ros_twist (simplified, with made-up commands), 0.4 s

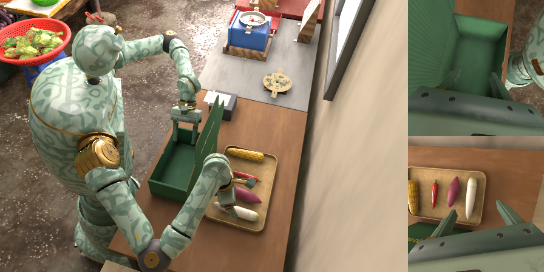R 481 -344 164, 31 -1 -95, -19 -98 -5, 90. L 368 -40 153, -20 -52 -83, -86 50 -10, 66. Base. Camera 268 -837 1113, 14 63 -76, 98 -21 1

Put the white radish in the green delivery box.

right_twist: {linear: {x: 0.046, y: 0.098, z: -0.041}, angular: {x: -0.37, y: 0.36, z: -0.74}}
right_gripper: {position: 0.080}
left_twist: {linear: {x: 0.000, y: 0.000, z: 0.000}, angular: {x: 0.00, y: 0.00, z: 0.00}}
left_gripper: {position: 0.066}
cmd_vel: {linear: {x: 0.000, y: 0.000}, angular: {z: 0.000}}
